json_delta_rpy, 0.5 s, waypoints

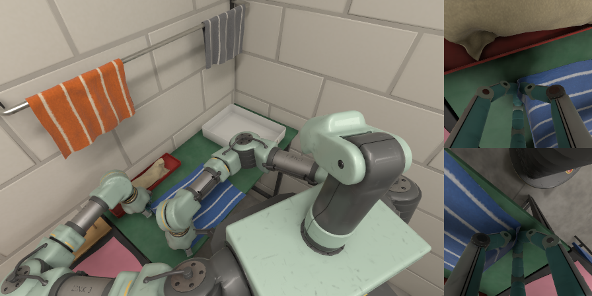R 286 209 838, 8 1 -100, -57 82 -4, 0, tips 0 -10 144, 5 4 142, -5 2 142. L 478 294 838, 19 -18 -97, 64 -72 26, 0, tips 0 9 143, 5 -3 142, -5 -3 142. Base. Camera -64 210 1625, 64 -27 -72, -42 -91 -3

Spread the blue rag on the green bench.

{"right": {"position": {"x": -1.4, "y": 0.3, "z": 0.0}, "rotation": {"roll": 0.3, "pitch": 0.4, "yaw": -0.1}, "grip": 0.22, "thumb": {"thumb_x": 0.0, "thumb_y": -17.6, "thumb_z": 3.1}, "index": {"index_x": 19.2, "index_y": 10.8, "index_z": 4.9}, "middle": {"middle_x": -19.2, "middle_y": 11.8, "middle_z": 5.0}}, "left": {"position": {"x": 0.5, "y": 0.7, "z": -0.2}, "rotation": {"roll": 0.0, "pitch": 0.0, "yaw": 0.1}, "grip": 0.22, "thumb": {"thumb_x": 0.0, "thumb_y": 18.3, "thumb_z": 4.1}, "index": {"index_x": 19.1, "index_y": -11.0, "index_z": 5.1}, "middle": {"middle_x": -19.1, "middle_y": -10.9, "middle_z": 5.1}}}
